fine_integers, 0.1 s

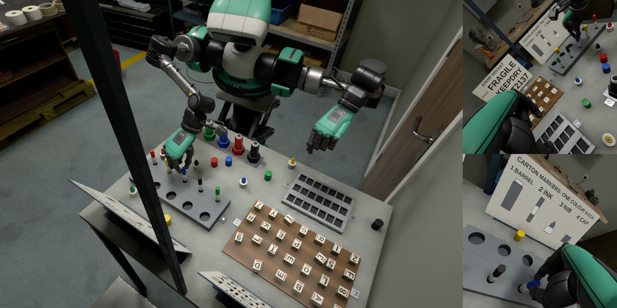R 650 44 956, 1 0 -100, 94 -34 1, 2, tips 15 32 125, 16 57 126, 7 43 74, -10 40 66, -21 39 59. L 466 409 1063, 0 0 -100, -91 41 0, 26, tips 15 -18 125, 15 -76 125, 7 -43 74, -10 -40 66, -21 -40 59. Base. Camera 1084 399 1639, -61 -26 -75, -43 90 3
65003,4407,95599,25677,18038,65,245,1488,3248,12459,1595,5652,12602,672,4334,7365,-992,4004,6551,-2130,3877,5923,46573,40868,106278,16982,-26407,17,2647,1486,-1799,12456,1548,-7563,12537,655,-4330,7381,-997,-4042,6606,-2111,-3956,5923,0,0,0

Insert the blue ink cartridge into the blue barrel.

64980,4364,95593,25676,18040,64,0,1585,4522,12084,1783,4571,12130,672,4333,7073,-992,4002,6301,-2079,3923,5681,46585,40863,106275,16981,-26405,14,2631,1480,-1821,12455,1551,-7569,12535,656,-4331,7392,-1000,-4039,6563,-2083,-3953,5919,2,17,-1
